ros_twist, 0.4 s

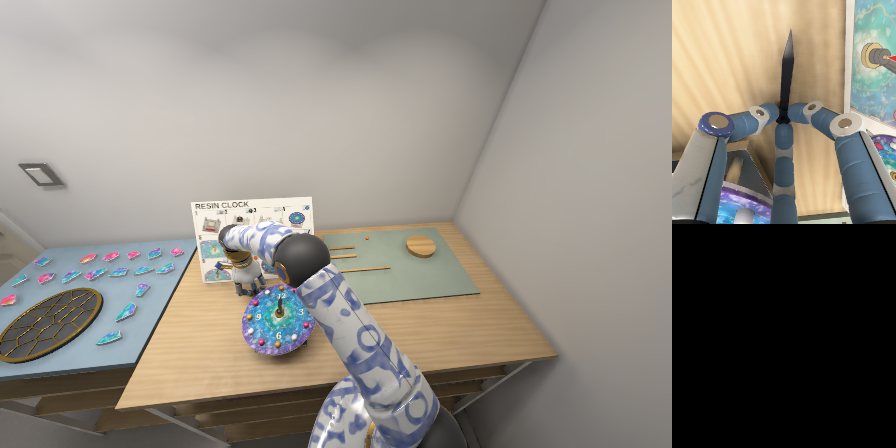R 509 381 26, 0 0 -100, 74 -68 0, 11, tips 0 -14 147, 11 6 147, -11 7 147. Base. Camera 25 143 704, 77 -8 -64, -10 -99 0

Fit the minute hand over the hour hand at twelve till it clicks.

twist: {linear: {x: -0.007, y: -0.006, z: 0.109}, angular: {x: 0.00, y: 0.00, z: -0.49}}
gripper: {position: 0.000}
thumb: {thumb_x: 0.000, thumb_y: 0.000, thumb_z: 0.000}
index: {index_x: 0.000, index_y: 0.000, index_z: 0.000}
middle: {middle_x: 0.000, middle_y: 0.000, middle_z: 0.000}
cmd_vel: {linear: {x: 0.000, y: 0.000}, angular: {z: 0.000}}
